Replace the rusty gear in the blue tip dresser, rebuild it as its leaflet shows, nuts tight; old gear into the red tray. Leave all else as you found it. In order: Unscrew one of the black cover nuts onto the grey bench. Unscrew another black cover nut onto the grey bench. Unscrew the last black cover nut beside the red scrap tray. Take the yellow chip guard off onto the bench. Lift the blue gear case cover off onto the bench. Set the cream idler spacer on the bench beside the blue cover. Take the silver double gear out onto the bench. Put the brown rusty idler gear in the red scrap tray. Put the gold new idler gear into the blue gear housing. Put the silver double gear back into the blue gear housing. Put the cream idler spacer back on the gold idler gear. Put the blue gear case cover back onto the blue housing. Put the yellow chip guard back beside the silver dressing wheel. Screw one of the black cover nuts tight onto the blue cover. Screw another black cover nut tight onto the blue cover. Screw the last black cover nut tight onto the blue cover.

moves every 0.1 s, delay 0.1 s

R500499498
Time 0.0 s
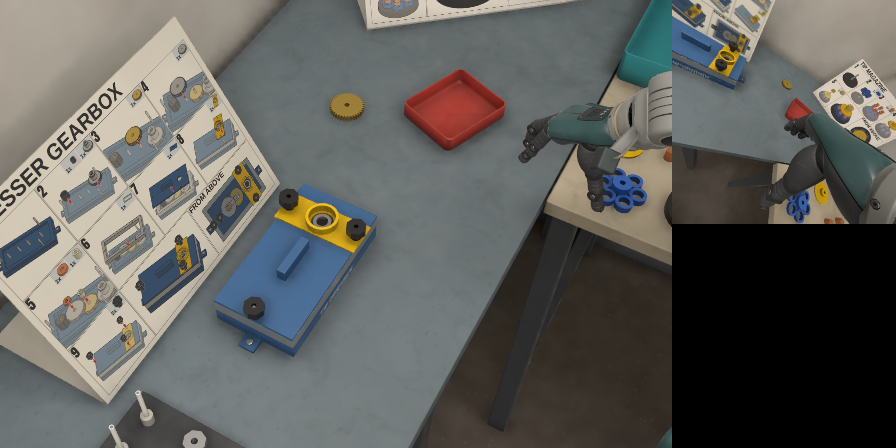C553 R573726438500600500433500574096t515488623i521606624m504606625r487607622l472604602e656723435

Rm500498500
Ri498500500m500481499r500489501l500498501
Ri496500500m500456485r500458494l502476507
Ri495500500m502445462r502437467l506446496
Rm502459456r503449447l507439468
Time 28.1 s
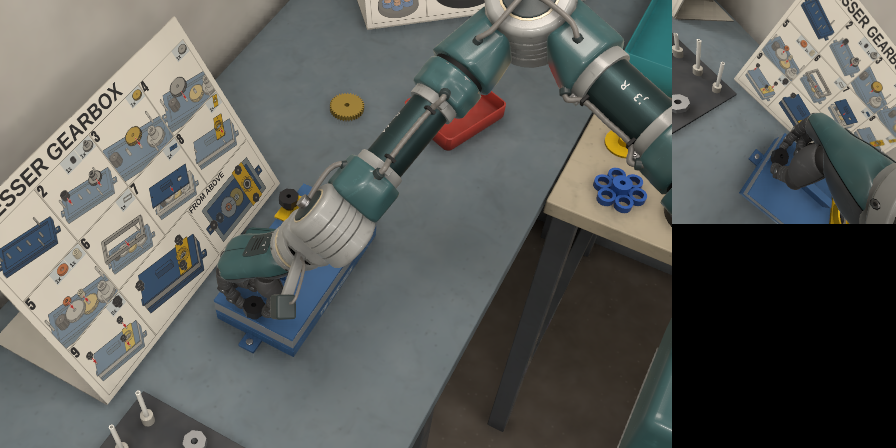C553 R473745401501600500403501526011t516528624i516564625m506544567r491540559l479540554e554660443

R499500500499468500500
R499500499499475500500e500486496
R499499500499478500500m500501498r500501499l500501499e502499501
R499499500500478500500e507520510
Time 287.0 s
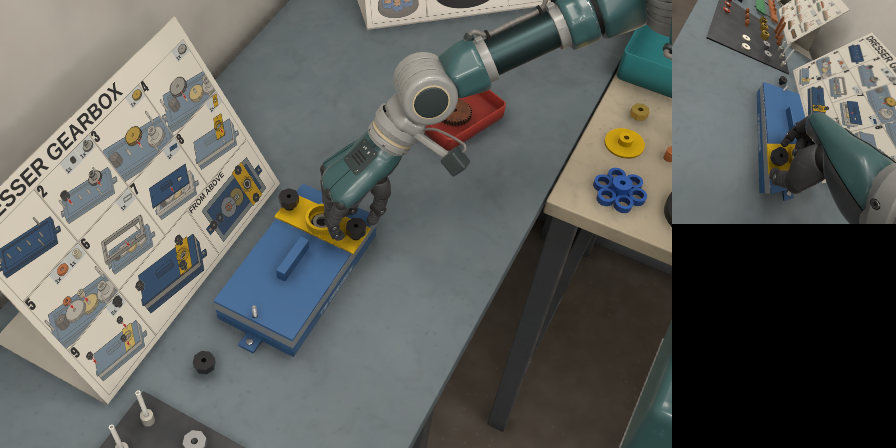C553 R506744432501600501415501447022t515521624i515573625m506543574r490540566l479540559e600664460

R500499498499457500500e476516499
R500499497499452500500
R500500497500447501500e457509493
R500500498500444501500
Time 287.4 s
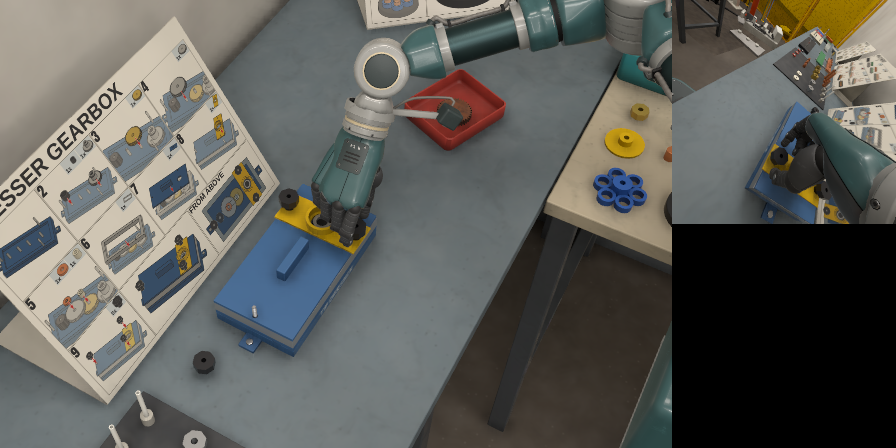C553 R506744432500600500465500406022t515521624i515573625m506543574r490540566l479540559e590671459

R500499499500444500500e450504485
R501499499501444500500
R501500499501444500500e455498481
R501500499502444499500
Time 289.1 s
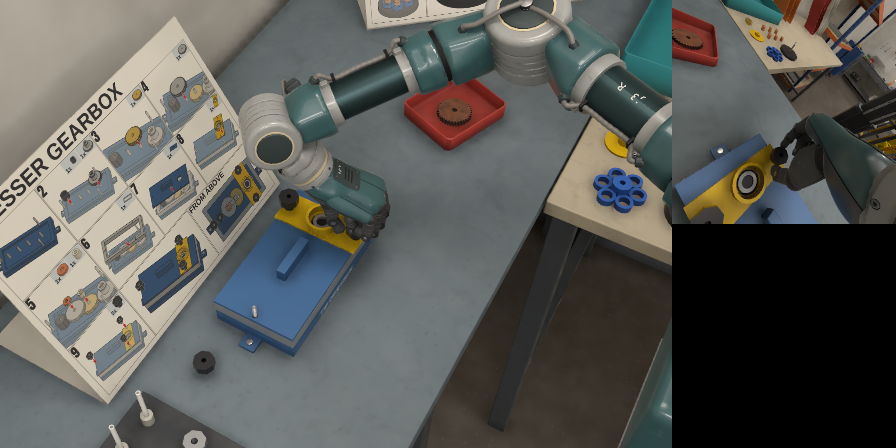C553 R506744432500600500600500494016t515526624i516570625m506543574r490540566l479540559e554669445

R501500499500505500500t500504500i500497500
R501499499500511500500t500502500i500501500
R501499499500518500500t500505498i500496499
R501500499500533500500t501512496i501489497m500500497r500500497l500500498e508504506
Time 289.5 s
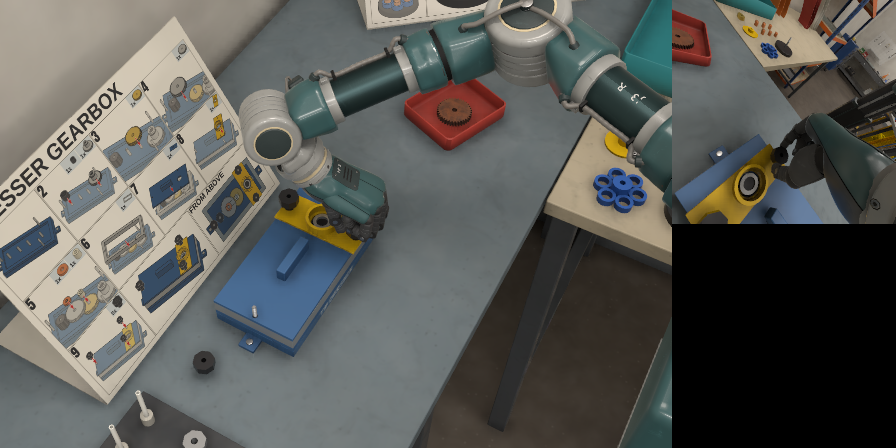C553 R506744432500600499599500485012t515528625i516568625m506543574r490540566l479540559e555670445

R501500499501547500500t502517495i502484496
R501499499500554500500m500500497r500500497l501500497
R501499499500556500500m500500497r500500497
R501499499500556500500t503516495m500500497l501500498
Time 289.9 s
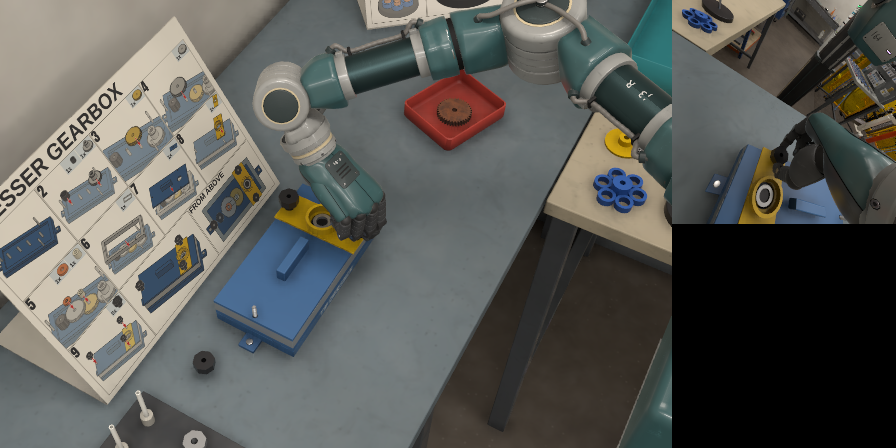C553 R505744432500600500572500430010t514530624i516566625m506543571r490540563l479540557e562673449

R501499499500556500500m500500497r500500497l500500498e543496518
R501499498500556501500t504516495m500500497r500500497l500500498
R501499498500556501500e548493514
R501499498500556501500m500500497r500501497l500501498
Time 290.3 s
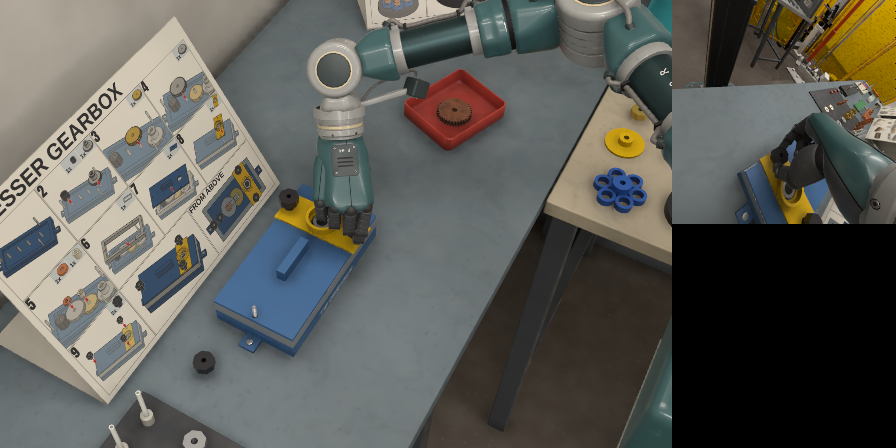C553 R506744432501600501498501400010t514529624i516566625m506544567r490540560l479540554e580672457

R501500498500555500500e543489506
R501500498500548501500
R501499498500538501500m500501498r499501499l500501498e520483501
R500500498500532500500
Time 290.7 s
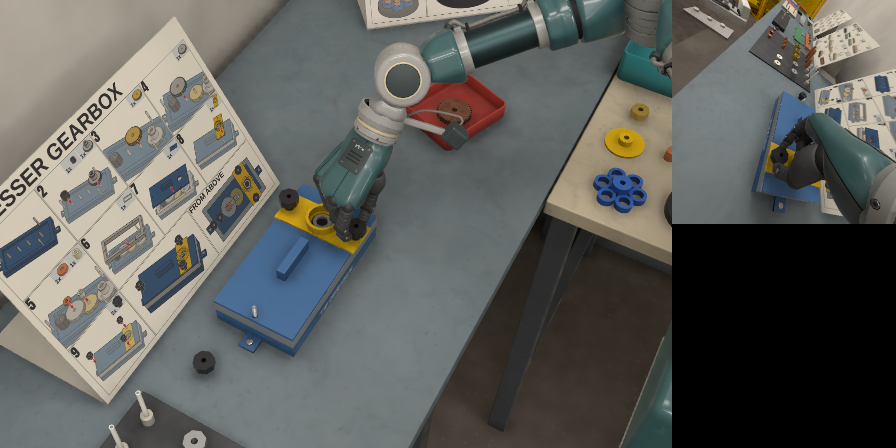C553 R506744433501600501428501430010t514530624i516566625m506544564r490541557l479541552e597668460

R500500497501530500500
R501500497501529501500t504516495r500502499e506489499
R500500497500527501500e507501500
R500500498500527500500e506513501
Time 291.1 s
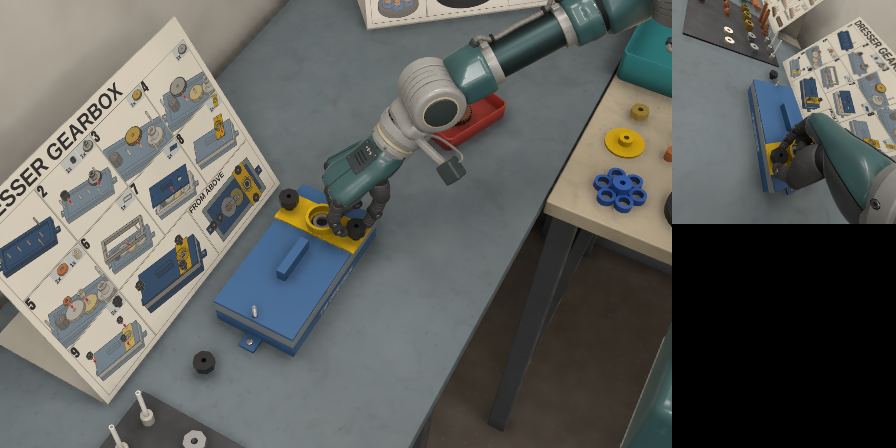C553 R506744432501600500405501469011t514529624i516566625m506545563r490542556l478542551e600661459

R500500498501529500500e506521502
R500500498501534500500e502523502
R500499498501540501500
R499499498501546501500
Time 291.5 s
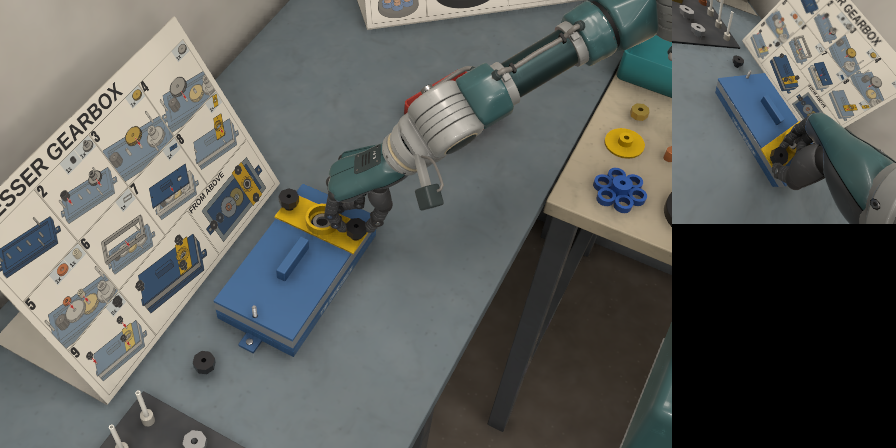C553 R506744432501600499401501512011t515529624i516565625m506545563r490543556l478542551e602668460

R499499498501551501500
R499499498501555500500e454508494
R498499498501556500500
R498499498501556500500e449509487
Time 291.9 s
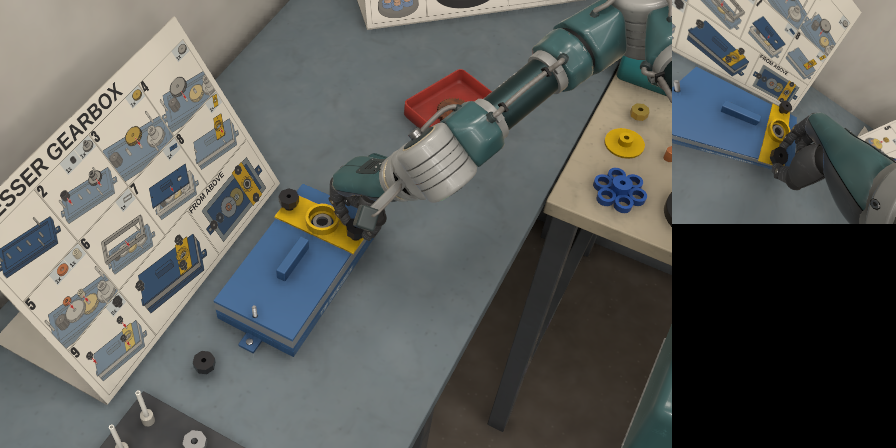C553 R506744432500600499434501575011t514529624i516565625m506545563r490543556l478542551e589673459

R499499498500556500500
R499499498500556499500e455504482
R499500498500556499500t506518495i501488496
R499500498501556499500
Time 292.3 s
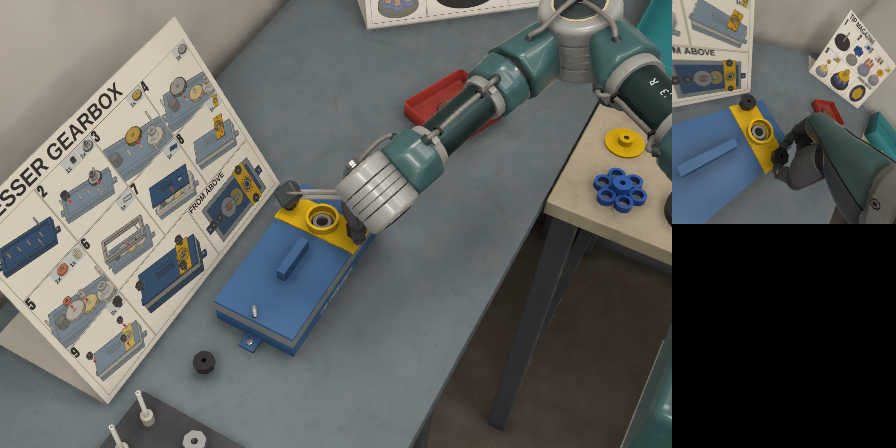C553 R506744432499600498511502599011t513529624i516565625m506545563r490543556l478542551e569676453

R499500498500556499500
R499499499500544499500
R500499499500522499500
R500499499t505515496i503485496
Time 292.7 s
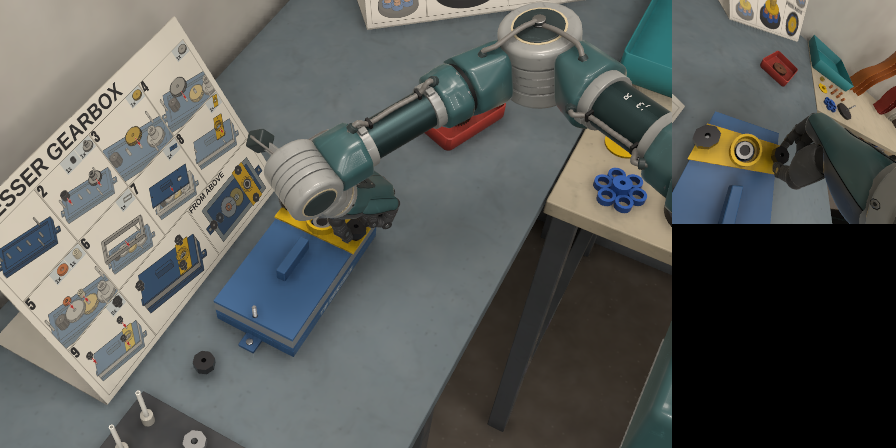C553 R506744432500600499576501565010t514530624i515567625m506545563r490543556l478542551e559680447

hold
hold
R500499500500498500500t502508498i501492498e498490500
R500499500500495500500t499500500i499500500e498488500
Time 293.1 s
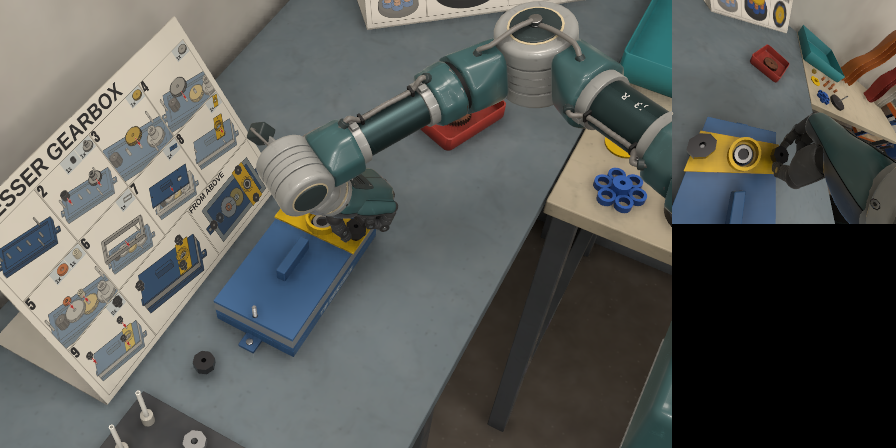C553 R506744432500600500580500560010t515530624i516567625m506545563r490543556l478542551e558680447

R499499500500488500500t500499500i500501500e502490502
R500499500500479500500t500499500i500502500
R501499499501464500500t500498500i500502500
R501499498501451501500t500498500i500503500e520486512
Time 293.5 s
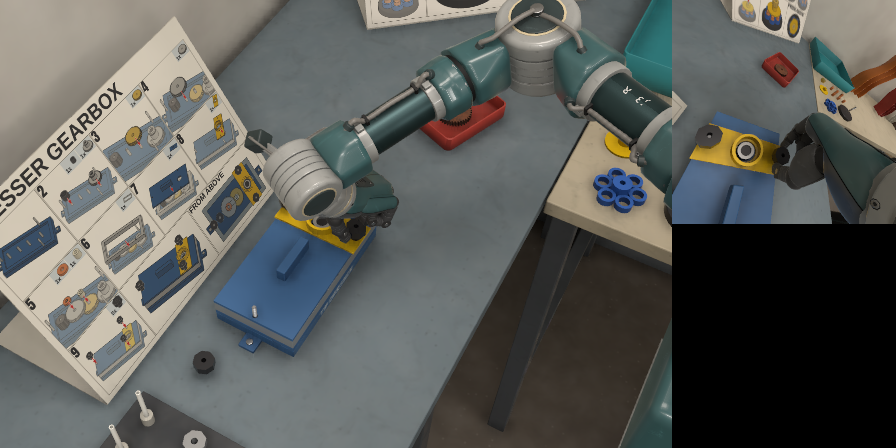C553 R505744432500600499568500573013t515528624i515569625m506545563r490543556l478542551e559675447

R501499498500445500500t500493500i500504500m500499504r500498504l500499503
R501499499500443500500t500492500i500502500m500498507r500499503e534486516
R500499499501443500500t500495500m500499509r500498507l501498506
R500499499501444500500r500500504l500499503e546490516
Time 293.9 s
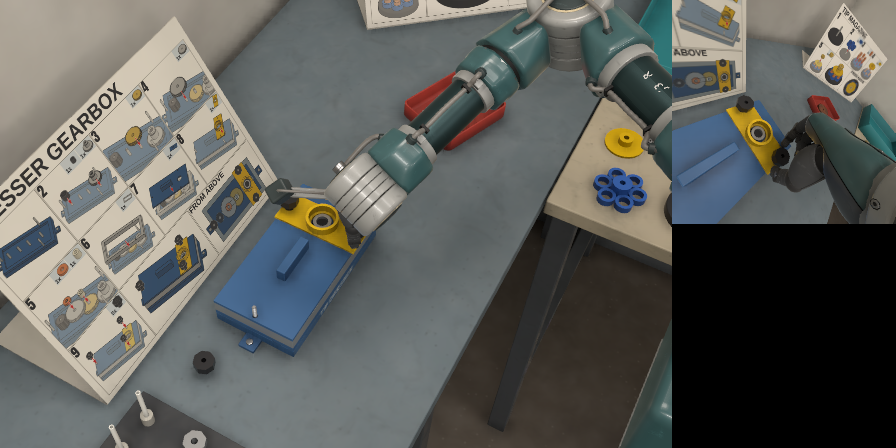C553 R506744432500600499497501600021t515522624i515572625m506543566r490542559l478541553e570670453

R500500499500444500500m500501504r500500504
R500499499500444500500r500500502l500500502e551493511
R500499499500447501500m500500502r500500502
R500499499499451501500
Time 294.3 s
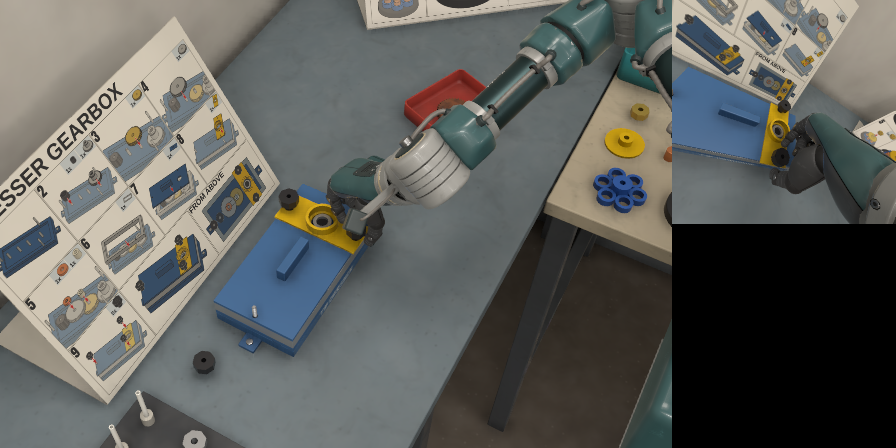C553 R506744432502600500424501565023t515520624i515572625m506543573r490541563l478540556e589666459

R500500499499458500500m500500501r500499501l500500502e524491501
R500499500499466500500r500499501
R499499499499471500500l501500501
R500499499499473501500r500500501
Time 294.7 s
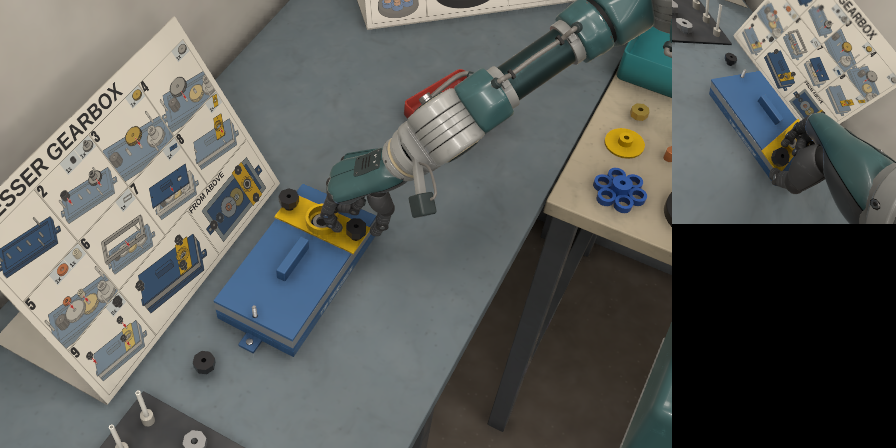C553 R506744432501600500400501507022t515520624i515572625m506543574r490541565l478539559e600662459

R500499499500474501500
R500499499500474500500e500505501
R500499498500474500500
R501500498500474500500
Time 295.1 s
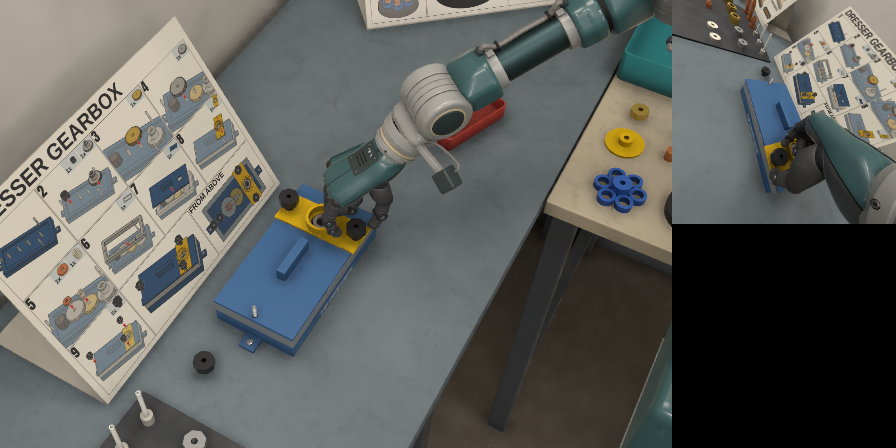C553 R506744432501600500405501469022t515520624i515572625m506543574r490541566l479539559e600661459

R501500498500472500500
R501499498500465500500
R501499498500458501500e479516499
R500499498499453501500
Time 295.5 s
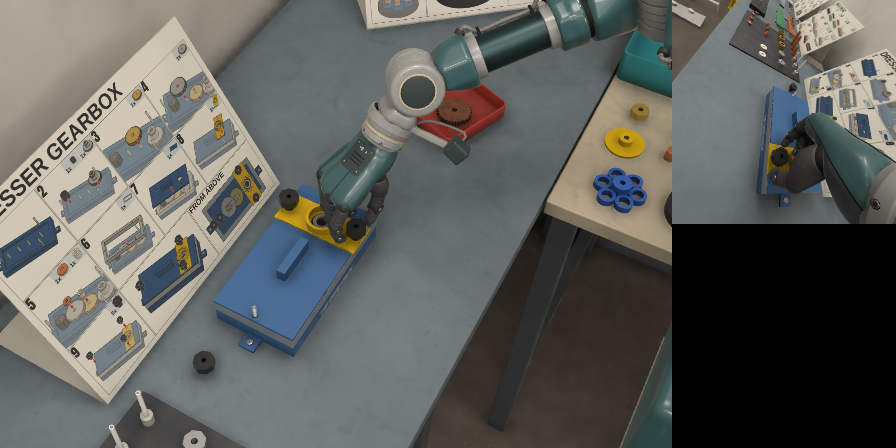C553 R506744432501600501426501432022t515520624i515572625m506543574r490541566l479539559e597667460

R500499498500448500500e458510493
R500500498500444500500
R500499498500443500500e448504485
R501500498501443500500
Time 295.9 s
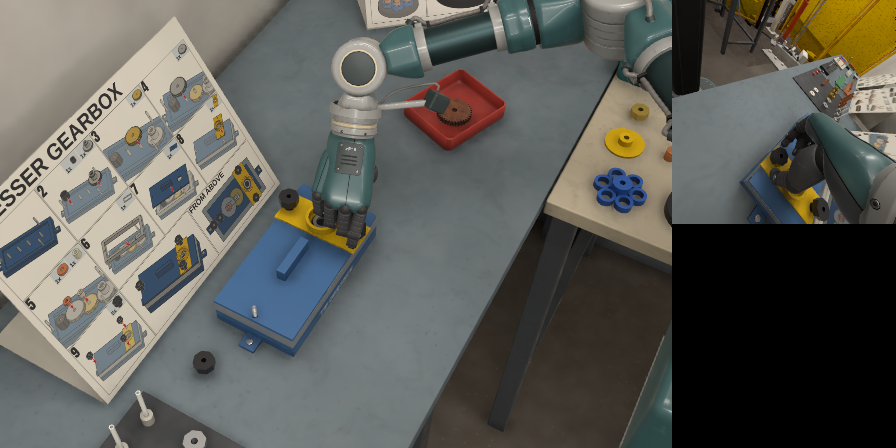C553 R506744432499600500492500400022t515520624i515572625m506543574r490541566l479539559e581672457

R500499499501443500500
R501500499501443499500e458498479
R501500499502443500500
R500499499502443500500e472492483
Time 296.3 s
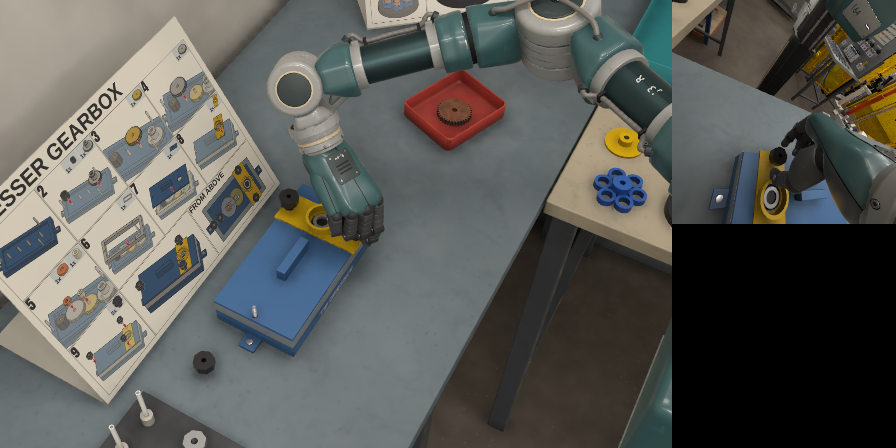C553 R506744432499600498569499427022t515520624i515572625m506543574r490541566l479539559e563672450

R500500500502443500500
R500500500502456500500
R501499500502478500500
hold
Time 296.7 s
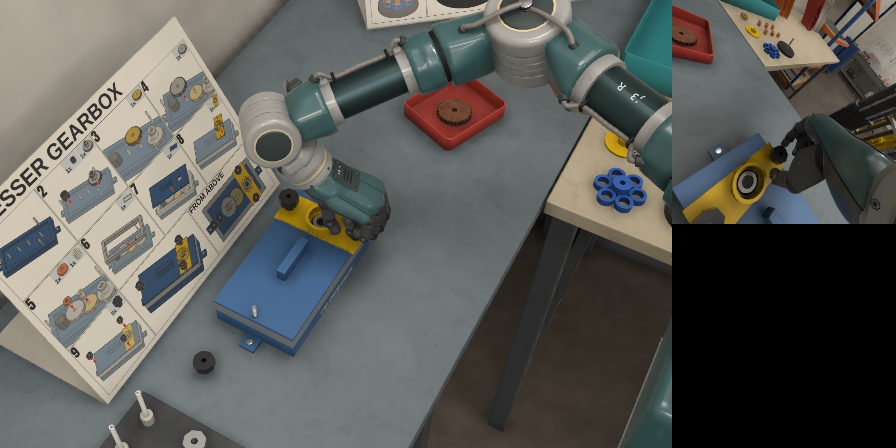C553 R505744431500600498600500496022t515521624i515572625m506543574r490541566l479539559e554670445

hold
hold
hold
Rt500503500i500498500
Rt500505500i500496500
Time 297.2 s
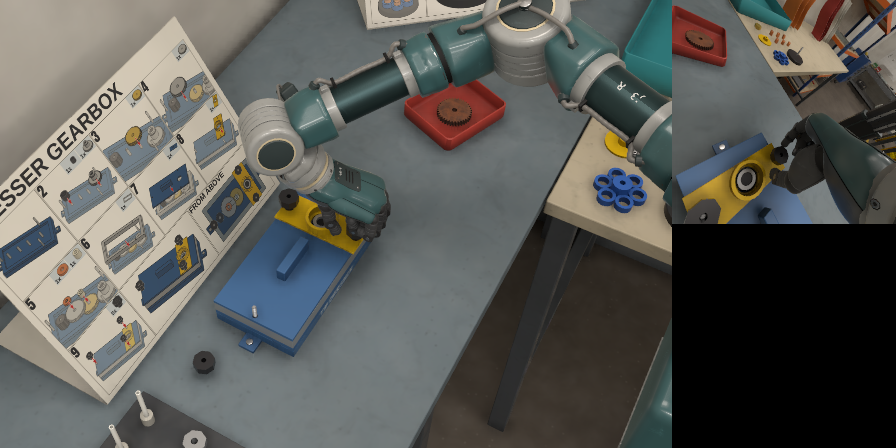C553 R506744432500600500600500501022t515521624i515572625m506543574r490541566l479539559e554669444

hold
Rt500504500i500496500
Rt500504500i500496500
R500499499500501500500t500504500i500496500
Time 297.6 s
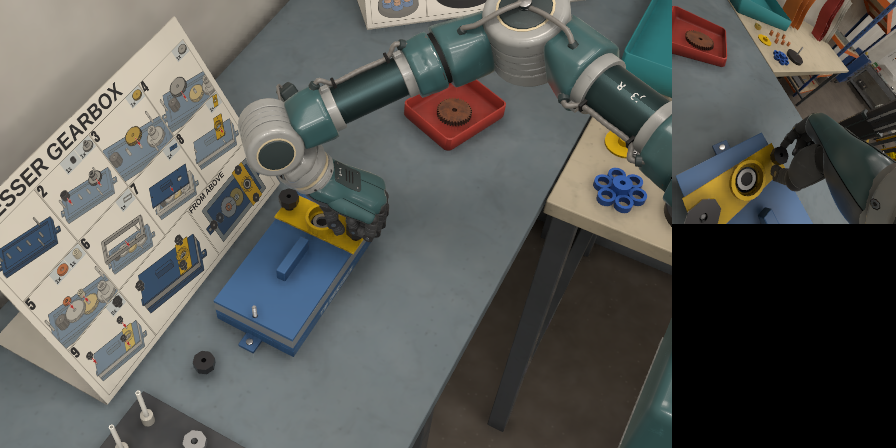C553 R506744432500600500600500501015t515525624i515569625m506543574r490541566l479539559e554669444

R500499499500503500500t500504500i500501500
R500500499500506500500t500501500i500499500e500499499
R501500499500511500500t502517495i503481495m500500498r500500499l500500499
R501499498500519500500t504533486i506465485m500500497r500500497l500500497
